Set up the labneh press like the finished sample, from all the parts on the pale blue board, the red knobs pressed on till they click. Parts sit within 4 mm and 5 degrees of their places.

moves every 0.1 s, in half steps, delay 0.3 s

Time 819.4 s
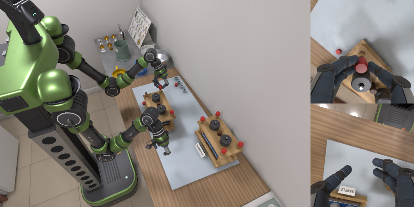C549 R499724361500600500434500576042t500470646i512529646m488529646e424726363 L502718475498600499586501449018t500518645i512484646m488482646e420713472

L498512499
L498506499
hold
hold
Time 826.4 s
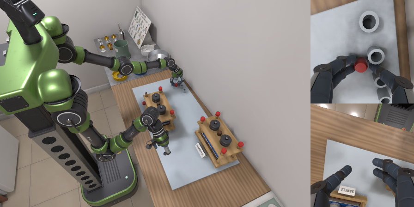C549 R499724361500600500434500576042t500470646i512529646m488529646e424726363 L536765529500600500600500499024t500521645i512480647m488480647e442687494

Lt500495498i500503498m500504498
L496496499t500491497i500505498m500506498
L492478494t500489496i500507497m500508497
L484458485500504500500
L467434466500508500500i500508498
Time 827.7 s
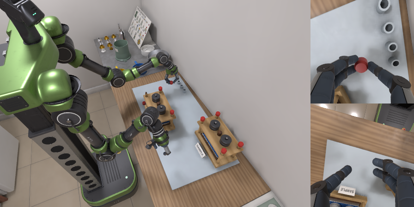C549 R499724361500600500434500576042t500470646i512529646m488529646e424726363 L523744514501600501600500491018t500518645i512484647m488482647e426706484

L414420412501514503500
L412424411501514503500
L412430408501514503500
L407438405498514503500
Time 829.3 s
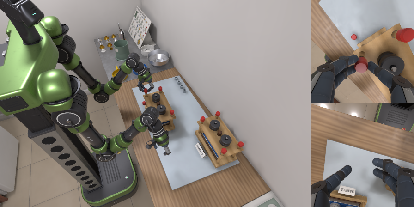C549 R499724361500600500434500576042t500470646i512529646m488529646e424726363 L477718467498600502594503465018t500518645i512484647m488482647e401722466

L498510503497502501500
L498516503
L499518502498500499500
L497516501
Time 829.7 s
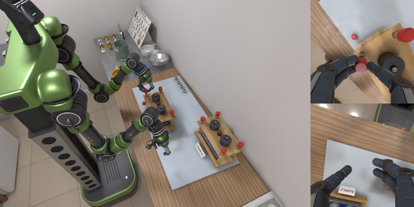C549 R499724361500600500434500576042t500470646i512529646m488529646e424726363 L477718467497600501594503465018t500518645i512484647m488482647e401722466

L497514501
L497510501
hold
hold
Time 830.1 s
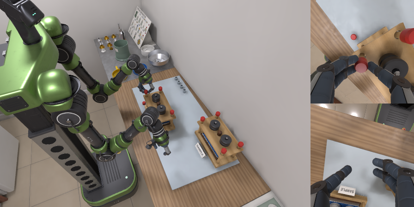C549 R499724361500600500434500576042t500470646i512529646m488529646e424726363 L477721468497600500594503465018t500518645i512484647m488482647e399722466

hold
L497498501t500496499i500504499m500504499
Lt500500501i500500501m500500501
Lt500501500i500498500m500498500
L497496501t500502500i500497500m500497500
L497482501t500504499i500496499m500496499
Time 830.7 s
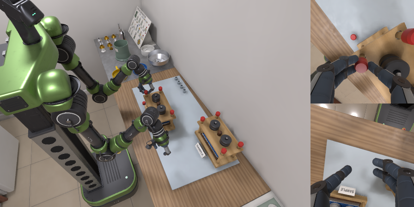C549 R499724361500600500434500576042t500470646i512529646m488529646e424726363 L477722468497600500594503465018t500518645i512484647m488482647e398723466

L494468501t500508500i500490500m500492500
L482462505499500497500t500509500i500490500m500492500
L467466510499500494500
L460478514
L458490516
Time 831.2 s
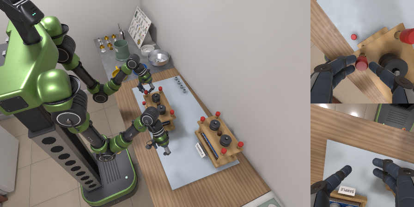C549 R499724361500600500434500576042t500470646i512529646m488529646e424726363 L477720468497600500594503465028t500523645i512479647m488477647e399722466

L472498510
L484500506
hold
hold
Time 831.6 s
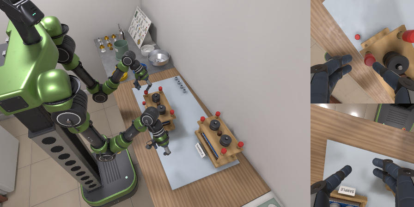C549 R499724361500600500434500576042t500470646i512529646m488529646e424726363 L472716470500600500594500465041t500530645i512471647m488472647e397723467

hold
hold
L498508499
L496518499
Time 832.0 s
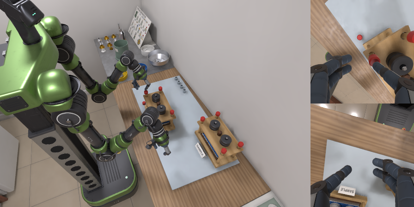C549 R499724361500600500434500576042t500470646i512529646m488529646e424726363 L470716471500600500594500465041t500530645i512471647m488471647e396723467

L496524499
L497524501
L497530501
L496534502
Lt500503502
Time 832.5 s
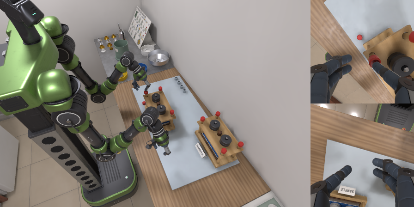C549 R499724361500600500434500576042t500470646i512529646m488529646e424726363 L470717470500600500594500465041t500529645i512471647m488471647e394724467

Lt500504503
L496530502t500505504
hold
Lt500506504
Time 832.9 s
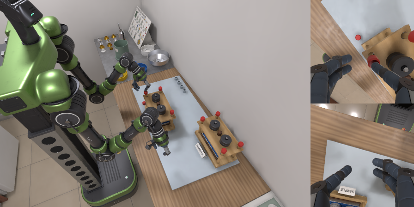C549 R499724361500600501434500576042t500470646i512529646m488529646e424726363 L470718470503600499594497465039t500527643i512471647m488471647e392724467

Lt500507504
L496520502
L496502502t500507504
L497486505501498510500
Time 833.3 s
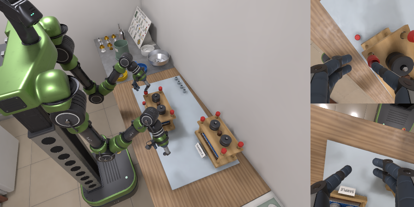C549 R499724361500600501434500576042t500470646i512529646m488529646e424726363 L470718470504600499594495465039t500527644i512471647m488471647e391724467

L497474508494496508500
L496474524484488506500t500501501
L491486549470478506500t500497499
L488520569462472506500t500496498
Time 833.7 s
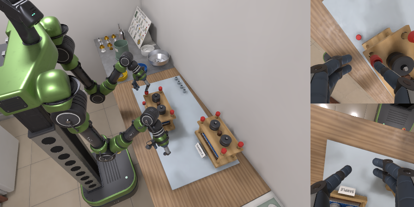C549 R499724361500600500434500575042t500470646i512529646m488529646e424726363 L470717471502600499594498466045t500534648i512471647m488471647e393724467

L488562576460474507500t500496498
L491596564467482507500t500498498
L494618542478490505500
L498628518489500502500
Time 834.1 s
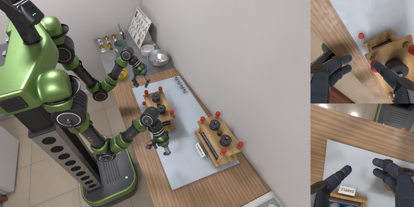C549 R499724361500600501434500575042t500470646i512529646m488529646e424726363 L469715477499599485597497476044t500532647i512471647m488471647e396723471

L500630500500510500500
L504626486511522498500
L507614476522532495500
L506590473525536495500
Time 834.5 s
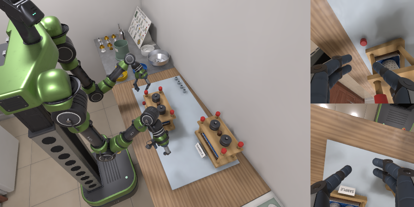C549 R499724361500600500434500576042t500470646i512529646m488529646e424726363 L468736485497595469598497483041t500530645i512471647m488471647e386725471

L505558477525534495500
L503530485519526496500
hold
L499504497506506499500
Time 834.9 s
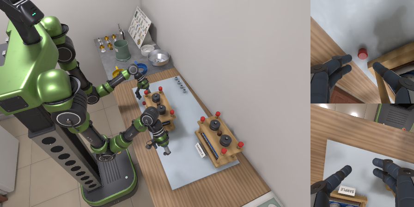C549 R499724361500600500434500576042t500470646i512529646m488529646e424726363 L470755482494598480594498465042t500530645i512471647m488471647e380726467

L498500499
hold
hold
L498520499t500495500i500506500m500506500
